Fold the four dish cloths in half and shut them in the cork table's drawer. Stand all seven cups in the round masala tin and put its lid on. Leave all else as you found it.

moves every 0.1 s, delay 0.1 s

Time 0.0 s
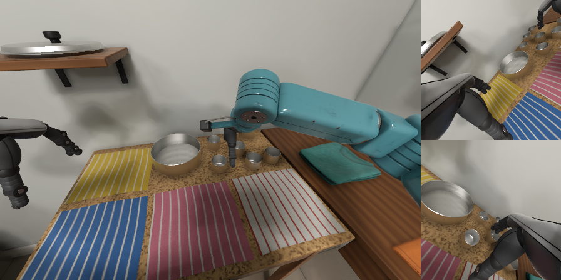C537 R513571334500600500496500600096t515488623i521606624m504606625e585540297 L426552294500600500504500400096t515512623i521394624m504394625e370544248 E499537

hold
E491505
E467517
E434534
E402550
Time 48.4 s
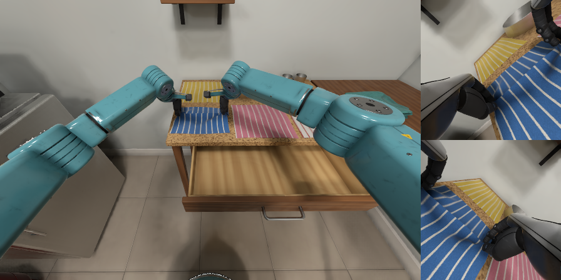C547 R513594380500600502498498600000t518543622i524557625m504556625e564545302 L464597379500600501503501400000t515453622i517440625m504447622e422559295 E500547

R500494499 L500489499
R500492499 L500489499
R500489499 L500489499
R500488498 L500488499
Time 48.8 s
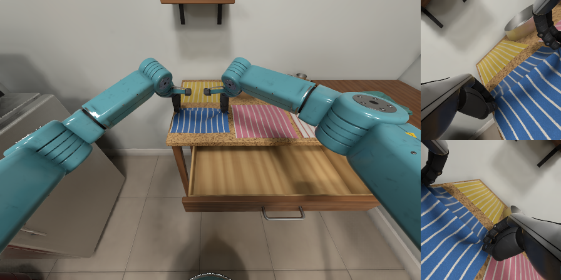C547 R513592380500600502498498600000t518543622i524557625m504556625e564543302 L464592379500600501503501400000t516453622i517440625m504448622e422557295 E500547

R500489498 L500488498
R500489498 L500489498i503523490
R500488498 L500489498
R500488498 L500488498
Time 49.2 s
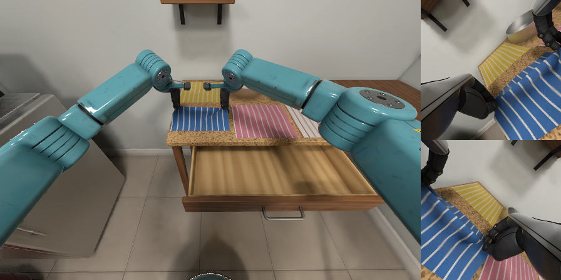C547 R513586379500600502498498600000t518543622i524557625m504556625e565541302 L464586378500600501503501400000t516453622i517440625m504448622e422554296 E500547

R500489499 L500488499
R500489499 L500489499
R500488498 L500489498
R500488498 L500488498
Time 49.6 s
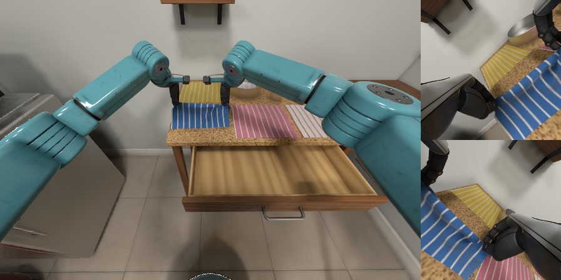C547 R513582379500600502498498600000t518543622i524557625m504556625e565539302 L464582378500600501503501400000t516453622i517440625m504448622e421553296 E500547

R500488498 L500488498
R500490498e501491500 L500489499
R500493499 L500493499
hold
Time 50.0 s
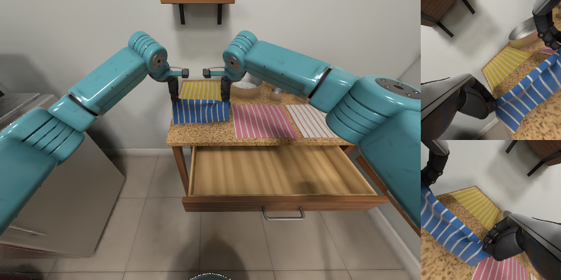C547 R513577378500600502498498600000t518543622i524557625m504556625e566536302 L464577377500600501503501400000t516453622i517440625m504448622e421550296 E500547

hold
hold
hold
hold
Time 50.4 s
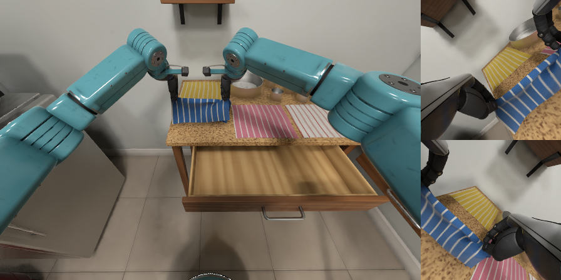C547 R513576378500600502498498600000t518543622i524557625m504556625e566535302 L464576377500600501503501400000t516453622i517440625m504448622e421550296 E500547

hold
hold
hold
hold
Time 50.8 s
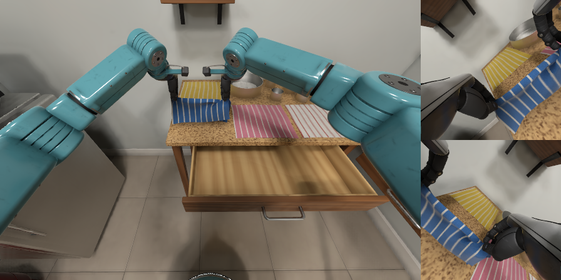C547 R513576378500600502498498600000t518543622i524557625m504556625e566535302 L464576377500600501503501400000t516453622i517440625m504448622e421550296 E500547

hold
hold
hold
hold
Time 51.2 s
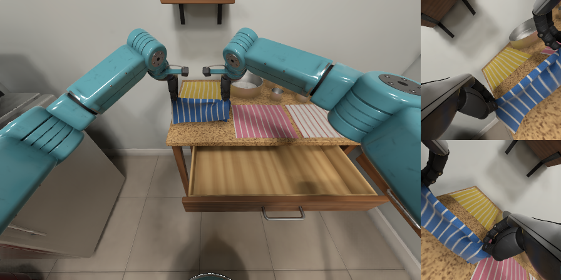C547 R513576378500600502498498600000t518543622i524557625m504556625e566535302 L464576377500600501503501400000t516453622i517440625m504448622e421550296 E500547

hold
hold
hold
hold
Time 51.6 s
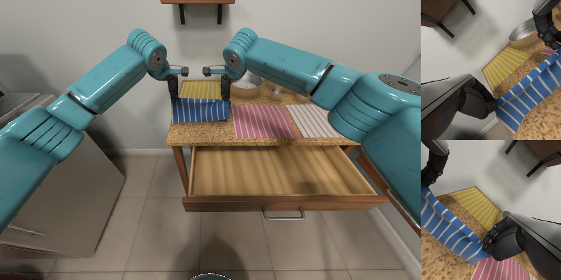C547 R513576378500600502498498600000t518543622i524557625m504556625e566535302 L464576377500600501503501400000t516453622i517440625m504448622e421550296 E500547

hold
hold
hold
R507498498 L506498498e501496501
R513497497 L513496497
